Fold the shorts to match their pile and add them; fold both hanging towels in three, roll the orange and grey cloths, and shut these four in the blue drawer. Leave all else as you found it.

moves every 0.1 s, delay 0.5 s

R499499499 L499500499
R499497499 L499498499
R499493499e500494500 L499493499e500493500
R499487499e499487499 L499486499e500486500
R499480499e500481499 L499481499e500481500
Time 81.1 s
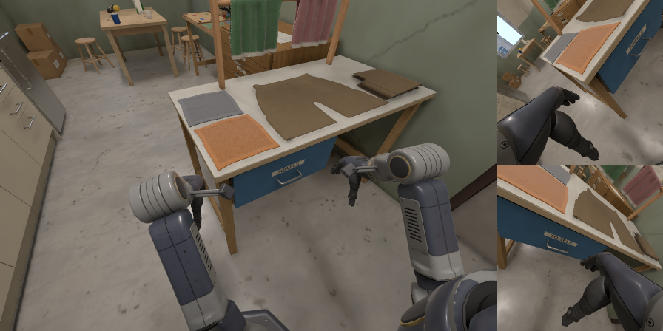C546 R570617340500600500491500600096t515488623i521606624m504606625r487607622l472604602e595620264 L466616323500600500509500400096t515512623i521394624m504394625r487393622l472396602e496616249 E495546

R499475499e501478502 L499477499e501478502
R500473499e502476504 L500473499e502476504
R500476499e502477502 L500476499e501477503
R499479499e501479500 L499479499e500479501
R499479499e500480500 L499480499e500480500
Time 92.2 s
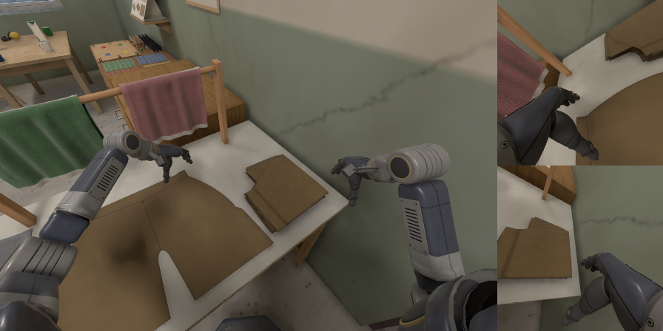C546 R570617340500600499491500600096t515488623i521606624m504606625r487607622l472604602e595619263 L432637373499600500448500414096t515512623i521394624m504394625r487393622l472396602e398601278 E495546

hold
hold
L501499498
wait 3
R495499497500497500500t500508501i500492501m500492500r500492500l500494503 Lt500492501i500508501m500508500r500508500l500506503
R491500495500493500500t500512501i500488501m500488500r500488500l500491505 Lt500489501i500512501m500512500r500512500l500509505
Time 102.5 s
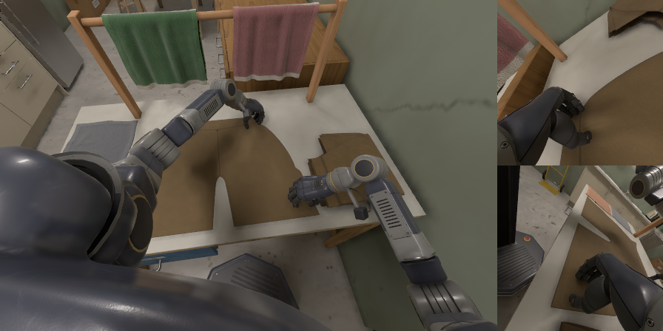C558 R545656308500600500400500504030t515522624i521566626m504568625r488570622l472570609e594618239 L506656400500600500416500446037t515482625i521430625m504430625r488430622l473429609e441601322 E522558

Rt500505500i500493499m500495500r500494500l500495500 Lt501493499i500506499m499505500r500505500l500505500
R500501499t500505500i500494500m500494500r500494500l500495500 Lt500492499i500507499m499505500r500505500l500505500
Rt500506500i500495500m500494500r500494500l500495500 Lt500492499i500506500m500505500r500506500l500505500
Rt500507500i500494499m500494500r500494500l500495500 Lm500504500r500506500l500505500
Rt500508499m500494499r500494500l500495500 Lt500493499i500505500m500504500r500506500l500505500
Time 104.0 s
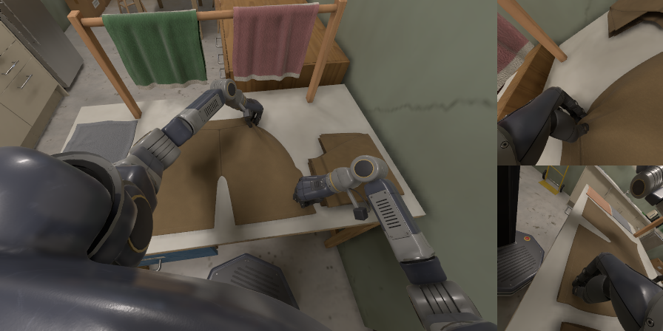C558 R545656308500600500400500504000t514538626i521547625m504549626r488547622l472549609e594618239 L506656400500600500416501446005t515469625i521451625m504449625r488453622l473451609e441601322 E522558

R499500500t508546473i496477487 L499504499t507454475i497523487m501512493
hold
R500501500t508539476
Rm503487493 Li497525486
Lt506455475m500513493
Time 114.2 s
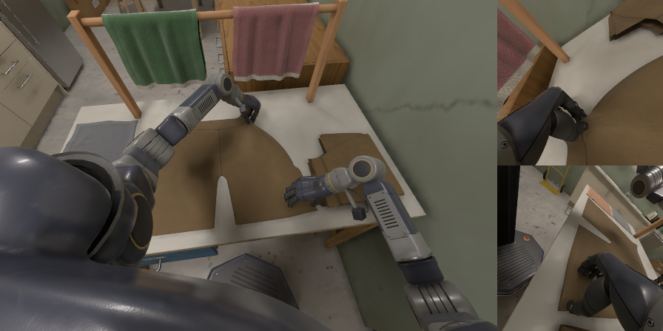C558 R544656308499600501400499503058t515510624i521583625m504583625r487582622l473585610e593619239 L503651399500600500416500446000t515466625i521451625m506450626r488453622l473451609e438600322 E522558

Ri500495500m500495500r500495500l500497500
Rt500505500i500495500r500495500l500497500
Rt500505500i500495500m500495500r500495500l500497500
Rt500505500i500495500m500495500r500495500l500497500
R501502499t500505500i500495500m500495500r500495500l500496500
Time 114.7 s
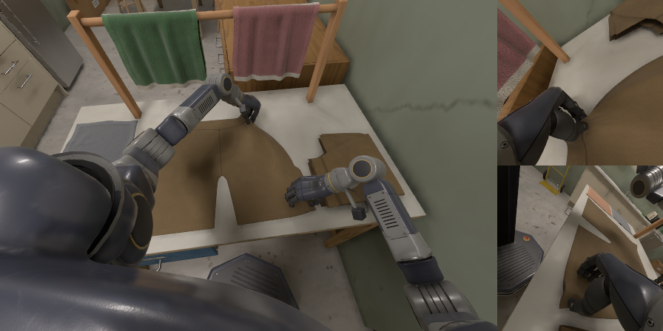C558 R544656308499600501400499503049t515514624i521578625m504578625r487575622l473580610e593619239 L503651399500600500416500446000t515466625i521451625m506450626r488453622l473451609e438600322 E522558

R501503499t500505500i500494500m500495500r500495500
Rt500505500i500494500m500495500r500495500l500496500
Rt500506500i500494500m500495500r500495500l500496500
Rt500506500i500493500m500495500r500495500l500496500
Rt500506500i500497499m500495500r500495500l500495500
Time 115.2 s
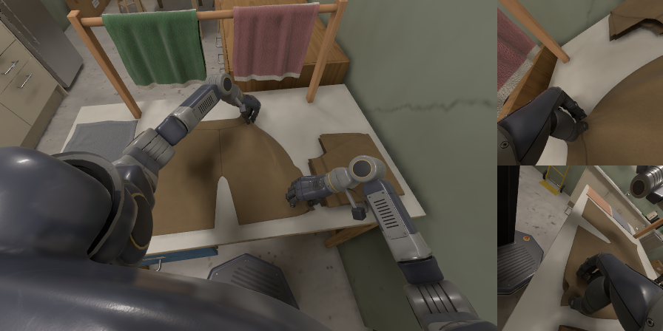C558 R544656308499600501400499503040t515518625i521574626m504572625r487567622l473575610e593619239 L503651399500600500416500446000t515466625i521451625m506450626r488453622l473451609e438600322 E522558

Rt500506500m500495500r500495500l500495500
R502503499t500506500m500495500r500494500l500494500
Rt500507500m500494500r500494500l500494500
Rt500507499i501500500r500494500l500494500
Rt500507499m501499499r500494500l500494500
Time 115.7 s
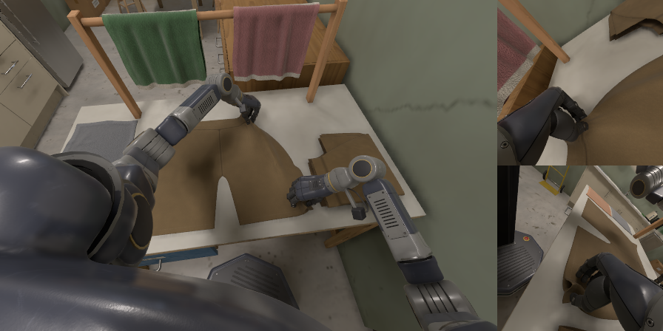C558 R544656308499600500400499503028t515525625i521570626m504566625r487559622l472569610e593619239 L503651399500600500416500446000t515466625i521451625m506450626r488453622l473451609e438600322 E522558

Rt500506499i500501500r500495500l500494500
R501502498t500505500l500494500
Rt500504500l500494500
R500503498t501504500i500501500l501494499
Rt501506500l501495499
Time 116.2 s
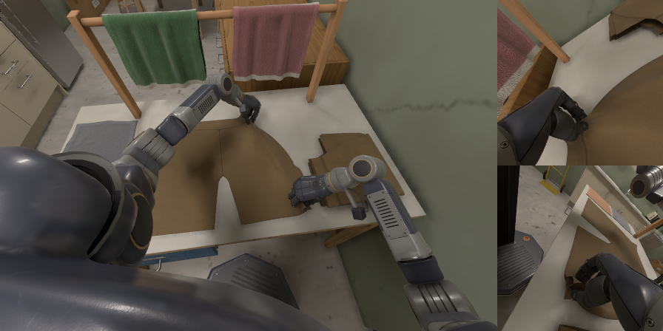C558 R544656308499600501400499503017t515532625i521568625m503561626r487551622l472561610e593619239 L503651399500600500416500446000t515466625i521451625m506450626r488453622l473451609e438600322 E522558

hold
Rt501506499
R500502499t502510496i500496499m500497499r500512499l499510501
Rt504526488i500487497m500493498l500513500
Rt506537478i499479493m500489495
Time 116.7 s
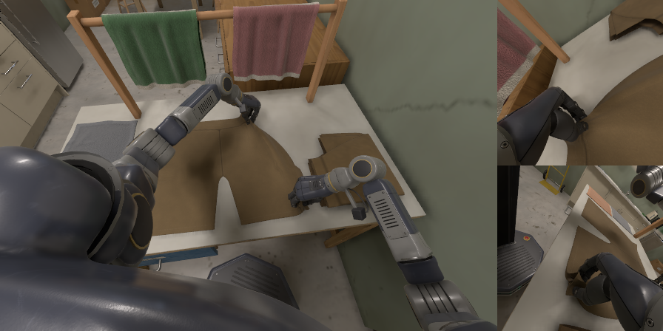C558 R544656308500600501400500503013t514537625i521570625m504562625r487548622l472550609e593619239 L503651399500600500416500446000t515466625i521451625m506450626r488453622l473451609e438600322 E522558

R500502498t505535477i499479493m500488495
Rt505533478
hold
R500503499
hold
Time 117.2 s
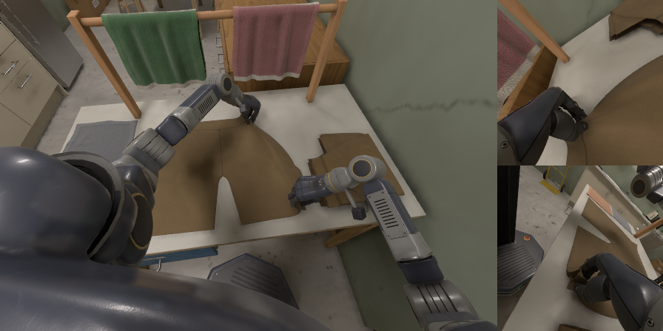C558 R544656308500600500400500503001t516547622i521567624m504561625r487558622l472559609e593619239 L503651398500600500416500446000t515466625i521451625m506450626r488453622l473451609e438600321 E522558

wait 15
R497497499500500499500 L498496499
R493492498 L496493499
R490487497 L494491499
R489485497 L494490498
R489485497 L494490497500501500500
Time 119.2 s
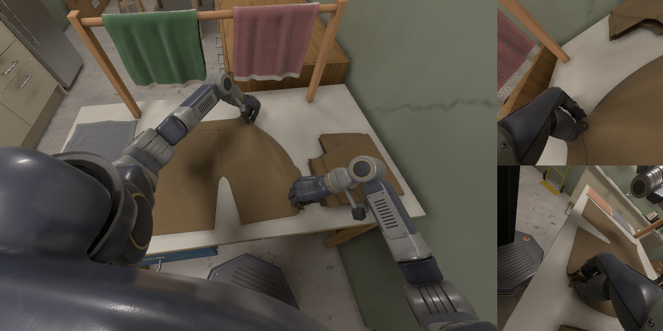C558 R544656308499600500400499503000t516549622i520567624m503561625r487560622l473562609e593619239 L503651399500600500416500446000t515466625i521451625m506450626r488453622l473451609e438600322 E522558

R488484497 L493490497
R487484497t504531479 L493490498500501500500
R486484497 L493490498500501500500
R486483497 L492490498
R485483497 L492490497500502500500
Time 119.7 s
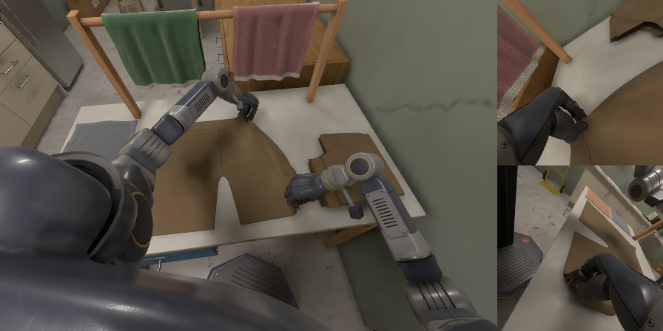C558 R539650307500600501400500503000t517550621i520567625m503561625r487560622l473562609e593618241 L500647398500600500415500447000t515466625i521451625m506450626r488453622l473451609e436600321 E522558

R484483496 L491490497
R483483496 L491490498
R482483496 L490490498500501501500
R481483496 L489491497501502501500
R481482496 L489491497500502500500
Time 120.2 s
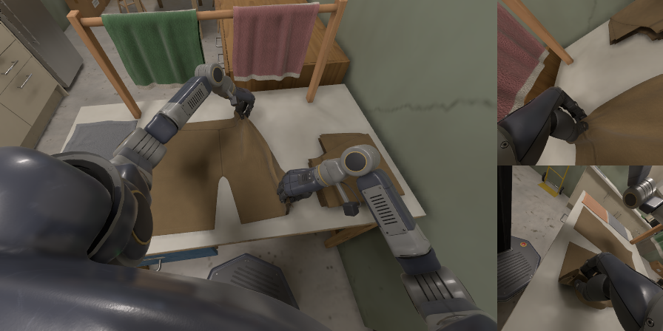C558 R531641306500600500400500503000t517550621i520567625m503560625r487560622l473562609e593617246 L495641397500600500414500449000t515466625i521451625m506450626r488453622l473451609e433599320 E522558

R480481496500499500500e499489521 L490491497500502500500e493495501
R479481496 L489490497500502500500
R477481496500499500500 L488491497500502500500
R476481496500499500500 L487491497500502500500
R476482495500498500500 L487492497500503500500
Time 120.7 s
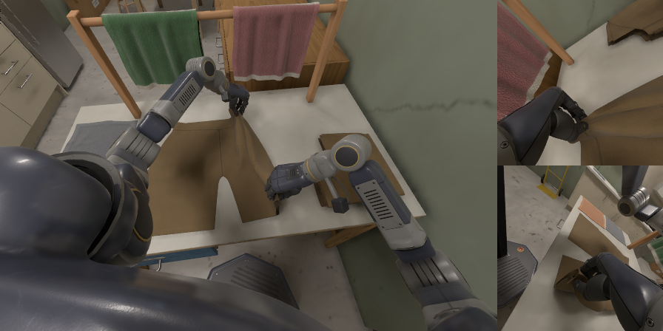C558 R522632305500600500400500503000t517550621i520567625m503560625r487560622l473562609e591614254 L490637397500600500413500451000t515466625i521451625m506450626r488453622l473451609e429598320 E522558

R476485495 L487492497
R475487495500499500500 L486494496500502500500
R474490495500499501500 L486496496500503500500
R473493495500499501500 L486497496
R473495495500498500500 L486498496500502500500
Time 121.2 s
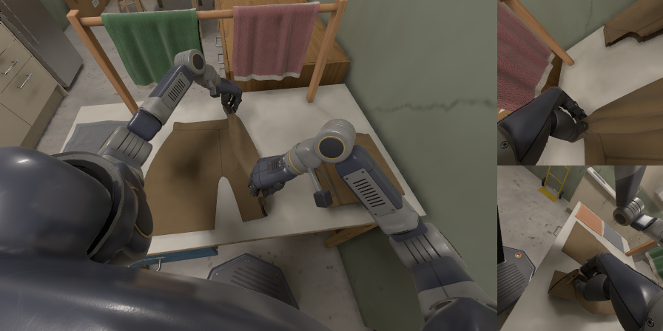C558 R509622303501600500400501500000t517550621i520567625m503560625r487560622l473562609e588607266 L484632396500600500411500455000t515466625i521451625m506450626r488453622l473451609e425596319 E522558

R472497495 L485499496500503500500
R471498494501499500500 L484499496500503500500
R471498494500498501500 L484499497500503501500
R470497494500498501500e481491513 L484499496500503501500
R470498494 L484498496500503500500
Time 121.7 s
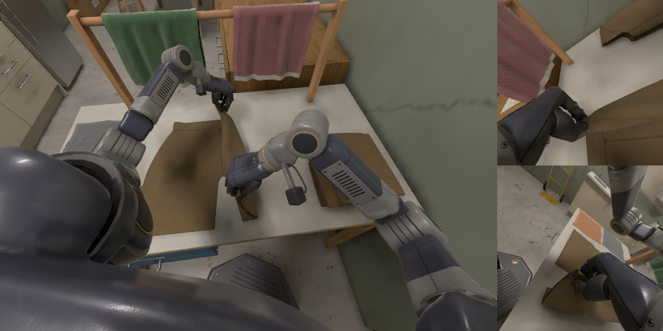C558 R495617301501600500400501498000t517550621i520567625m503560625r487560622l473562609e580603276 L476630394500600501409500458000t515466625i521451625m506450626r488453622l473451609e422596317 E522558

R471499494501499500500 L485499496500503500500
R472500494500498500500 L485500496500502500500
R473501495 L485500496500502500500e494496499
R475503495500499501500 L485501496500503500500
R476507495501498501500 L485503497500503501500t506455475
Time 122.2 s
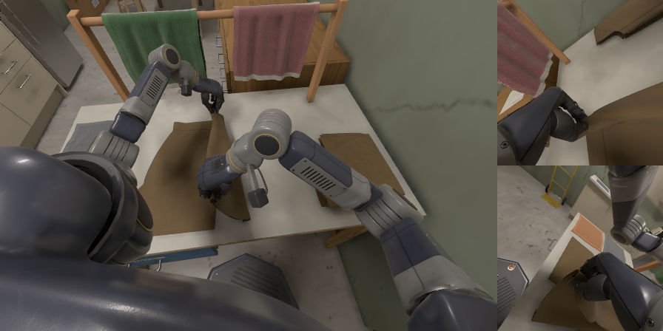C558 R478616299501600500400501495000t518550621i520567625m503560625r487560622l473562609e569599283 L467631393500600500407500464000t515466624i521451625m506450626r488453622l473451609e419596315 E522558

R476511495 L486505497500503500500
R476513495500499500500 L486506496500503500500
R477515495500499500500 L486507496500503500500
R478516496501498500500 L486507496500503500500
R479516495 L487508497500503501500
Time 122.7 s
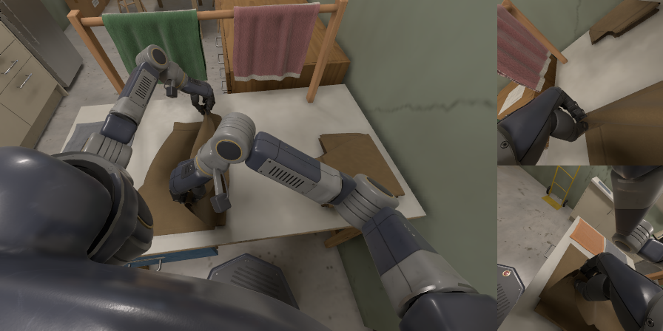C558 R462619297501600500400501491000t518550621i520567625m503560624r487560622l473562609e558597286 L458632392500600500405500469000t515466625i521451625m506450626r488453622l473451609e416595313 E522558

R480515495500499501500 L489508497500503501500
R481514496500499501500 L490507497500503500500
R482514496500498500500 L490507497500502500500
R483514496e486497500 L490507497500502500500
R484513497501499501500 L491507497500502500500
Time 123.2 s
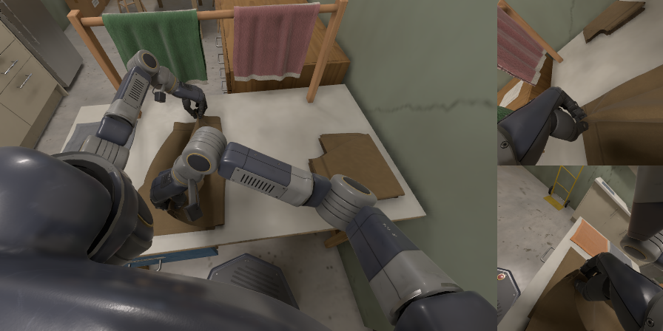C558 R451627295502600500401502489000t518550621i520567625m503560624r487560622l473562609e548598286 L451636390500600500404500474000t515466625i521451625m506450626r488453622l473451609e415596312 E522558

R485513497501499501500 L492506498500502500500
R486513496500498500500 L492506498
R487513496 L493507497501502501500
R488512497500499501500 L493507497
R489512497500499501500 L494506498500502500500
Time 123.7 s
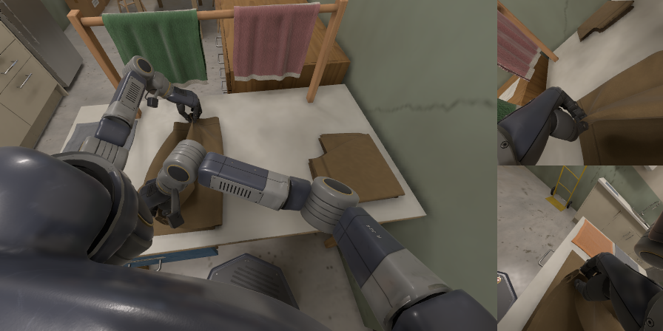C558 R441635294501600500401501487000t518550621i520568625m503560624r487560622l473562609e540597285 L445641390500600500402500478000t515466625i521451625m506450626r488453622l473451609e415596311 E522558

R490511497 L495506498
R492510497501499500500 L496505498500501500500
R495506498t502528481 L497503498
hold
hold
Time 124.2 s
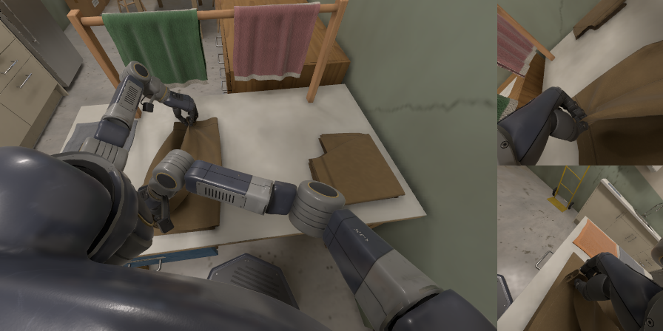C558 R434642293501600500401501484000t519552620i520568625m503559624r487560622l473562609e534598283 L441645389500600500402500481000t515466625i521451625m506450626r488453622l473451609e415596311 E522558

hold
hold
Ri501477492
R501500498 L501498499
Ri500477492
R501499498l500499500
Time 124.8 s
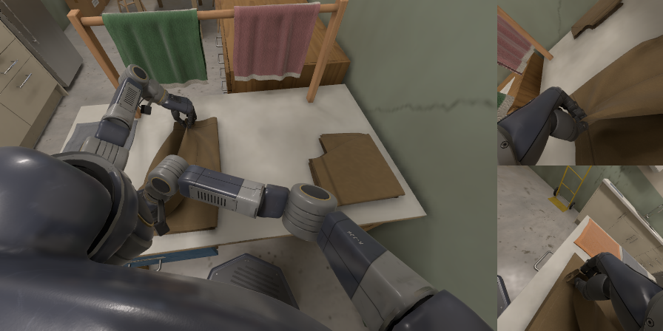C558 R431645293501600500401501483000t520553620i520569625m503558624r487560622l473562609e531598282 L440647389500600500402500482000t515466625i521451625m506450626r488453622l473451609e415596311 E522558

L501499498
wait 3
R499504498 L499502498500501500500
R497509497 L497506498
R495512497 L496509498
R494512497 L496510498
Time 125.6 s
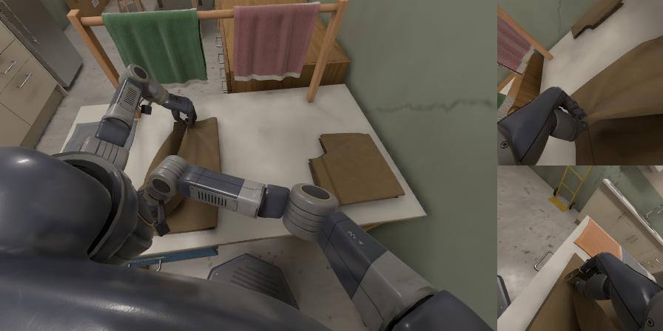C558 R431645292501600500401501483000t520554620i520569625m503557624r487560622l473561609e531598282 L440647389500600500402500482000t515466625i521451625m506450626r488453622l473451609e415596311 E522558

R494512496499500501500 L496509498
R496510497 L496507498
R498506498 L498504499
hold
hold
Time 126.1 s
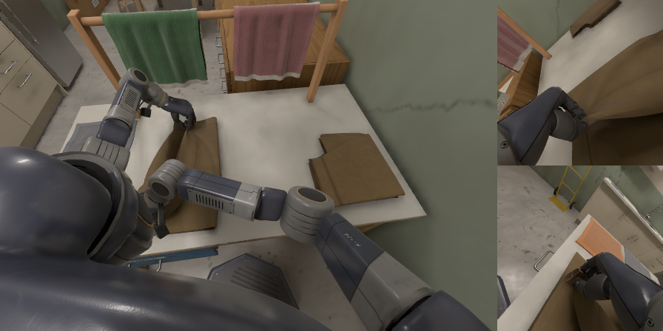C558 R429650292501600500401501483000t520554620i520569625m503557624r487560622l473561609e529599280 L438651389500600500401500483000t515466625i521451625m506450626r488453622l473451609e416597312 E522558

hold
hold
R500499499t500522485i500479493m501494497r500501500l500502501 Lt505460479i497522489m499511494r500498500l499497500
R499499498t497501497i500489497m501503499r500506500l500507501 L499498498t502480491i499504497m499497498r500492500l497489501
Rt495475504i501501500m500513501r501511500l500511501 Lt500505499i500483500m499482500r499477500l498478501
R498499498t495466505i501506500m500517502r500513500l500513500 L498499498t500515500i500476500m502477500r499475500l500477500
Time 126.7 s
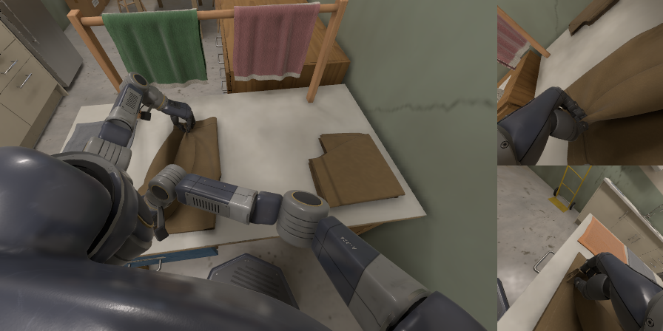C558 R427653291500600499401500483000t520554620i520569625m503557624r487560622l473561609e527600279 L437653389500600500401500483000t515466625i521451625m506450626r488453622l473451609e416597312 E522558

R498499499t495464505i501509501m500516502 L498499498t500521501i500476499m501480500r500481500l501485499
R498499499t498481502i500506501m500507501r500505500l500505499 L498499498t500515501i500486500l501492499
R498499498t499495500i500502500 L498499499t500505500i500496500m500496500l501496499
R498499498 L498499499
R498499499 L499498498m500501500
R499499499t500501500 L498499498
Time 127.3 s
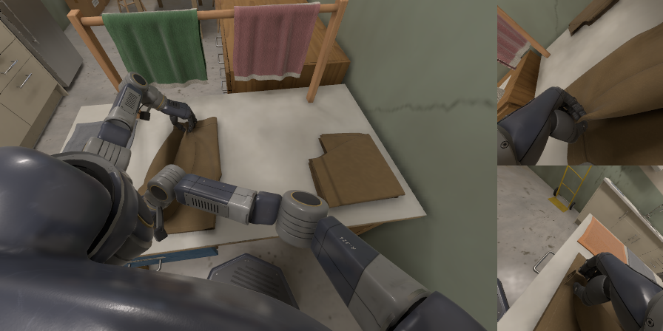C558 R427653291500600499401500483026t516529624i521571625m504571625r487572622l472574610e527599279 L436653388500600500401500483024t515472624i521433625m504432625r487431622l471429610e416597312 E522558

R499499498 L498499498
R498499498 L499499498e498495502
R498499499 L499498498
R498499499 L498499498
L498499498
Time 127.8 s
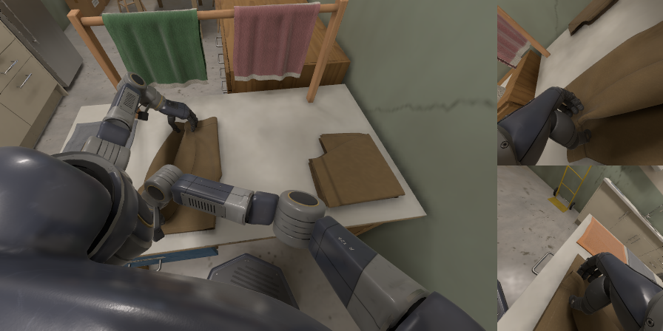C558 R425653291500600499401500483041t515519624i521575625m504575626r488575622l472577609e525599279 L434653388500600500401500483041t515481624i521425625m504425625r487426622l472424609e415596312 E522558

R499499498
hold
hold
hold
R501499499500501503500 L501498498500500503500
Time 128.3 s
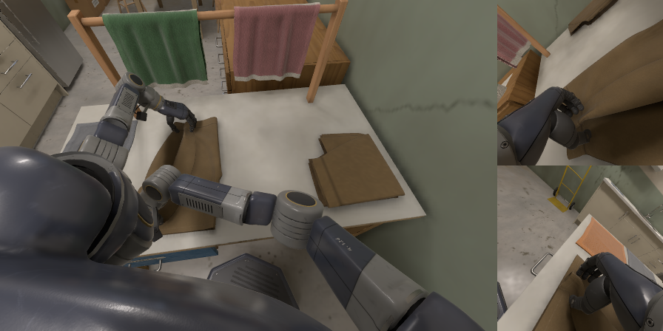C558 R424653291500600499401500483041t515519625i521575625m504575626r488575622l472577609e524598278 L433653388500600500401500483040t515481624i521425625m504426625r487426622l472424609e415595312 E522558

R502499499500502507500 L502498499499499506500
R503499499499502509500 L502498499498499508500
R502498499499502510500 L502498498498499509500
R501498499499502511500 L502498498498498509500
R500499499499502512500 L502498498498498509500
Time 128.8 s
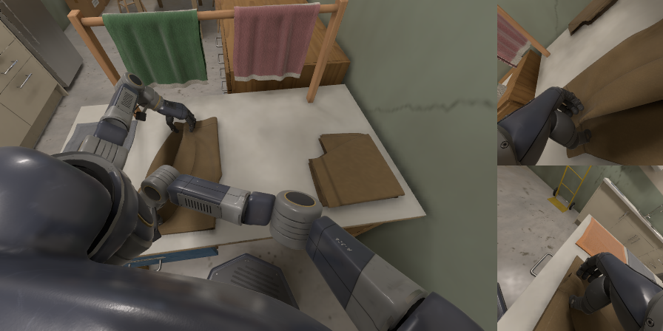C558 R424653291497600499401497484041t515519625i521575625m504575626r488575622l472577609e525599278 L433653388497600500402497483040t515481624i521425625m504426625r487426622l472424609e414595312 E522558

R499499500499503512500 L502498498499498510500
R499499500499503510500e510511494 L501498498499498509500
R496500499499502506500 L498499497499499505500
R493500497 L495499498
R489499496 L492499498
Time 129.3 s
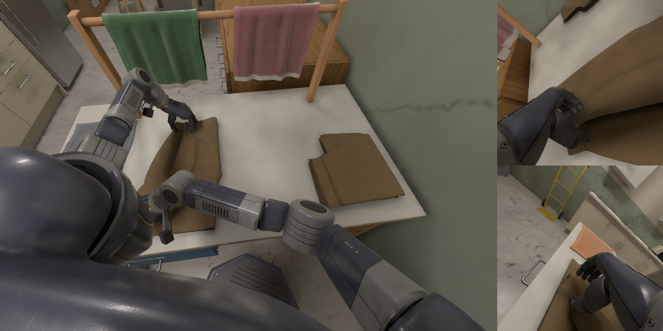C558 R423652291477597498404477488041t515519625i521575625m504575626r488575622l472577609e533607275 L433652388481598496404480480040t515481624i521425625m504426625r487426622l472424609e414594312 E522558

R487499496 L489499497
R485500496 L487499497
R484500495 L486499497
R483499495 L485499497
R483499495 L485500497
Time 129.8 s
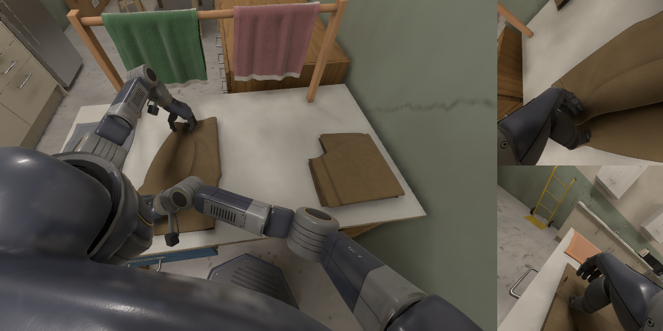C558 R419652290469595497405469491041t515519625i521575625m504575626r488575622l472577609e533609273 L431652387474597494406474479040t515481624i521425625m504426625r487426622l472424609e413594312 E522558

R483499495 L486499498
R485499495 L487499498
R486499496 L488499497
R487499496 L488498497
R488499496 L489498498
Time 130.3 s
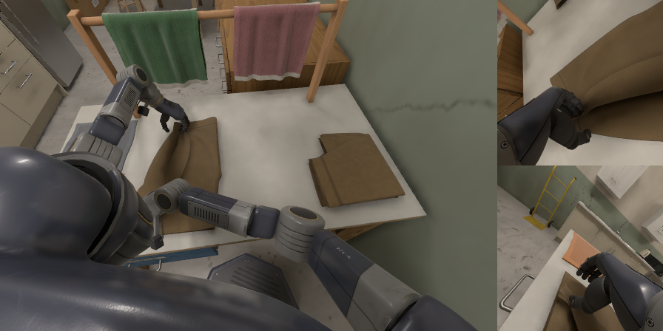C558 R411652289470595497405470491041t515519625i521575625m504575626r488575622l472577609e524605273 L423652386475597494406474479040t515481624i521425625m504426625r487426622l472424609e412593311 E522558

R489499496 L490498498
R489499496 L491499498
R489499496 L491499498
R491499495 L491498498
R492499496 L492498498
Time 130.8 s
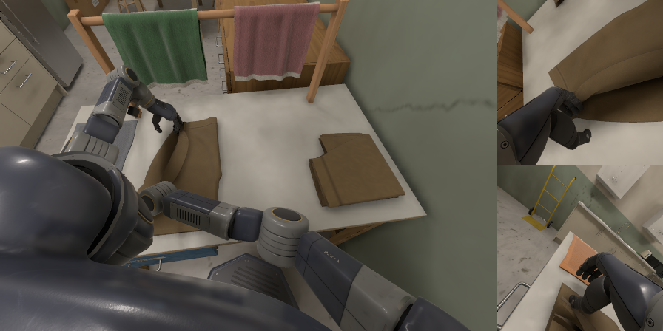C558 R403652287470595497405470491041t515519625i521575625m504575626r488575622l472577609e516602270 L416652386475597494406474479040t515481624i521425625m504426625r487426622l472424609e411591311 E522558

R492499497 L493498498
R493499496 L494498498
hold
hold
hold
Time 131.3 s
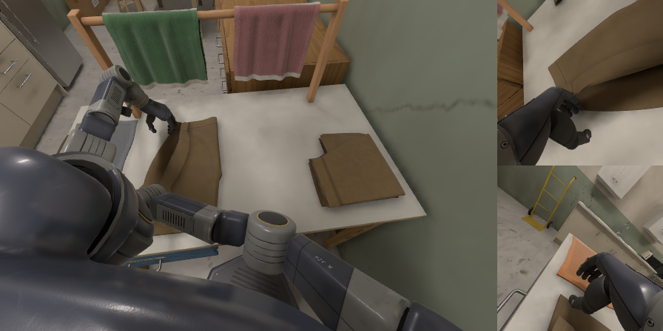C558 R397652286470595497405469491041t515519625i521575625m504575626r488575622l472577609e509598267 L411652386475597494406474479040t515481624i521425625m504426625r487426622l472424609e410590312 E522558

hold
hold
L500499498
R502499498
hold
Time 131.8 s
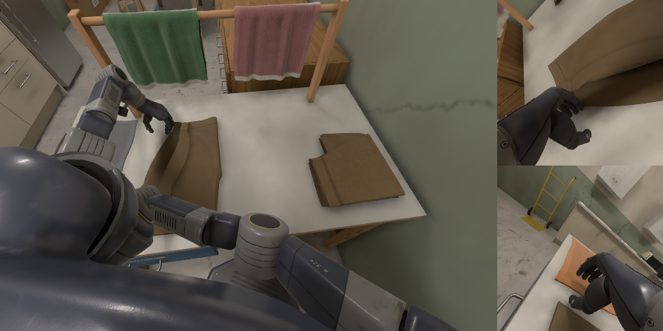C558 R395652285469595497405469491041t515519625i521575625m504575626r488575622l472577609e506597266 L409652386475597494406474479040t515481624i521425625m504426625r487426622l472424609e410589312 E522558

hold
R501499499
R502498499
R506493502500500499500 L503495497500502500500
R512488506500500498500 L505492494500505499500
R516484508501500497500 L506490493500507499500e496496497
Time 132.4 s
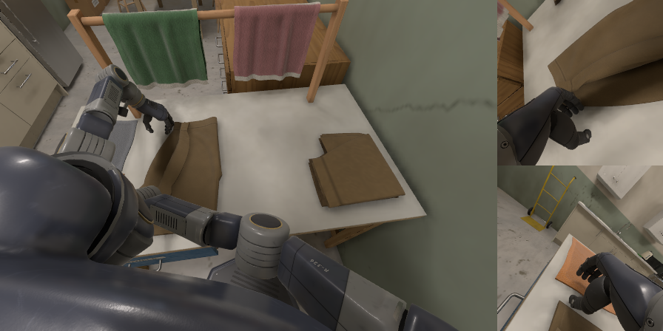C558 R395652285470595497405469491041t515519625i521575625m504575626r488575622l472577609e507597266 L409652386475597494406474479040t515481624i521425625m504426625r487426622l472424609e410589312 E522558

R518484509501501496500e515494518 L506489492501508498500
R519483510500501495500e514492517 L507488491501509498500
R520484511500501495500 L508489491500509498500
R521487512500501495500 L508491490500509498500
R523491514500501495500 L508493490500509498500
R525495516500501495500 L508496489500506499500
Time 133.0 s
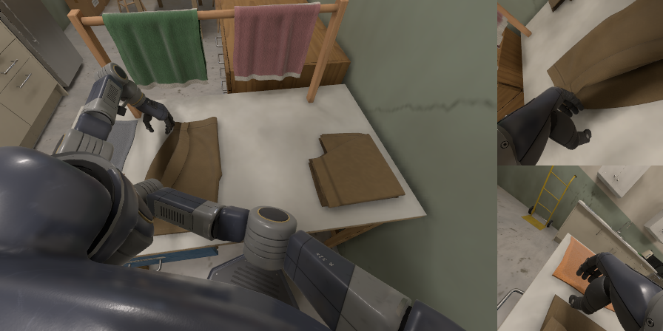C558 R401646289474596498404474491041t515519625i521575625m504575626r488575622l472577609e513596272 L411648383476597497404476488040t515481624i521425625m504426625r487426622l472424609e408589310 E522558

R526498518500502496500 L509498488
R527500519500502496500 L509499486
R529500520500502497500 L510499485
R530500521500502497500e519499509 L510499484
R531501522500502496500 L511500484
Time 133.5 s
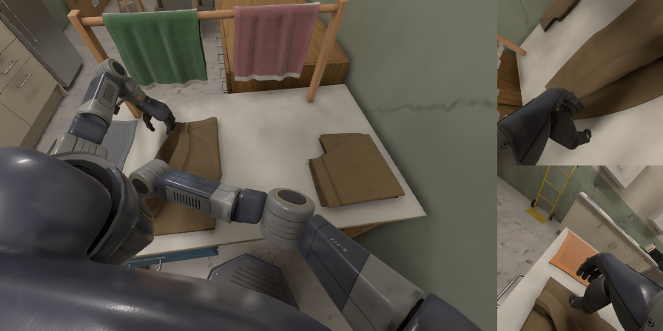C558 R412641296482598499402482493041t515519625i521575625m504575626r488575622l472577609e522595279 L415645380479598501402479503040t515481624i521425625m504426625r487426622l472424609e406590308 E522558

R530501523501501496500 L510500484
R530502523500501497500 L509500484
R529502523500502497500 L510500484
R529502522500502497500 L510500485
R527502521500502496500 L509500486e498505490
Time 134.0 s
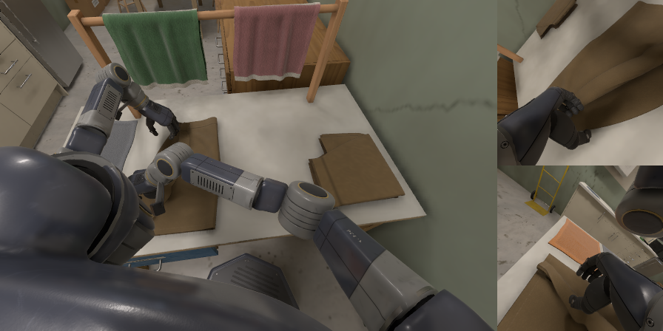C558 R427641308488599499401488497041t515519625i521575625m504575626r488575622l472577609e532596284 L420644372479598501402479503040t515481624i521425625m504426625r487426622l472424609e404596300 E522558

R526503519500502496500 L509500487
R524503517501502497500 L508501488
R522504515500502497500 L508501490
R519505513500501498500 L508501492
R517507512e506498502 L508504493
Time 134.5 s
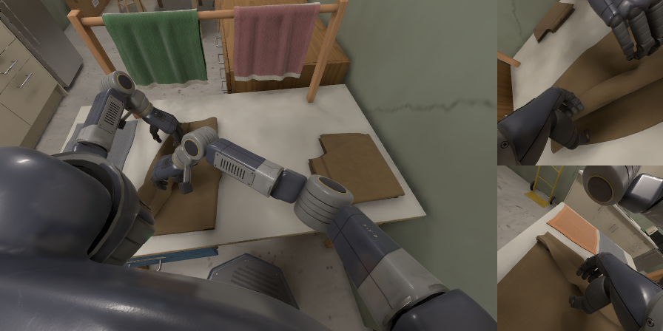C558 R443642321494600499400494500041t515519625i521575625m504575626r488575622l472577609e540596286 L425645365479598501402479503040t515481624i521425625m504426625r487426622l472424609e403601293 E522558

R516513510 L506508494
R514517508 L505510495
R512519506 L505511495
R509517504 L505510496
R505510502 L503506497
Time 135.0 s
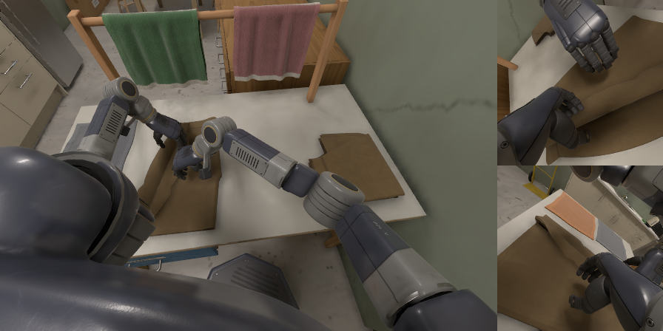C558 R455645330499600500400499503041t515519625i521575625m504575626r488575622l472577609e545595287 L429646360479598501402479503040t515481624i521425625m504426625r487426622l472424609e404604290 E522558

hold
hold
hold
hold
hold
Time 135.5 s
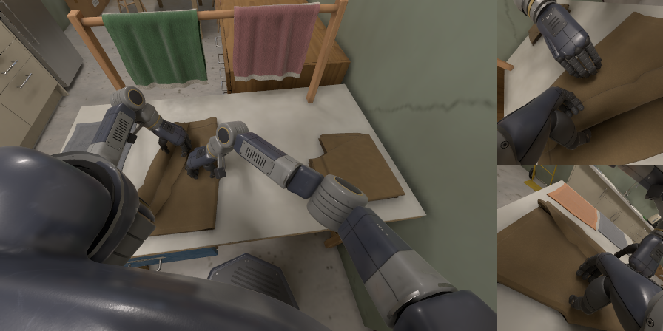C558 R461654334499600500400499503041t515519625i521575625m504575626r488575622l472577609e545598286 L432652358479598501402479503040t515481624i521425625m504426625r487426622l472424609e406607288 E522558

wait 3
R500501499
hold
R500501499
R501501498
R501501498
R501502499
R500502499500500499500
